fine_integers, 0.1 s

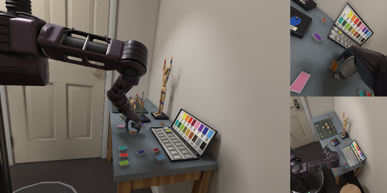R 470 -125 25, 0 0 -100, 85 -52 0, 24, tips 12 14 104, 13 65 106, 6 37 62, -8 34 56, -18 33 50. Base. Camera 177 -667 345, 52 83 -22, 86 -50 12
47017,-12500,2464,-27380,-15399,-16,2432,1220,1377,10425,1263,6457,10554,551,3680,6211,-806,3363,5560,-1785,3273,4985,0,0,0

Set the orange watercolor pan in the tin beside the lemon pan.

47069,-12436,1409,-27379,-15404,-14,1731,1216,1818,10424,1264,5857,10554,552,3680,6221,-813,3404,5499,-1736,3278,4900,-1,0,0
